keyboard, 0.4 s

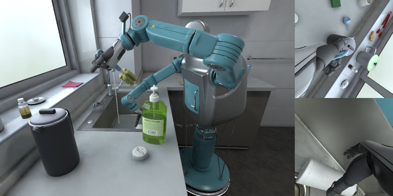R -34 597 911, 0 99 -10, 100 1 4, 96, tips 15 -9 124, 21 103 125, 4 103 126. L -213 73 533, -100 0 2, 1 -93 37, 0, tips 64 -96 79, 22 -45 60, 4 -44 55. Base. Camera 695, -1 39 92, 100 1 0

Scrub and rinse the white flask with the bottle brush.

R> a4 r2 s5 q9 j2 thumb 0 -2 -1 index 0 1 -1 middle 0 1 0
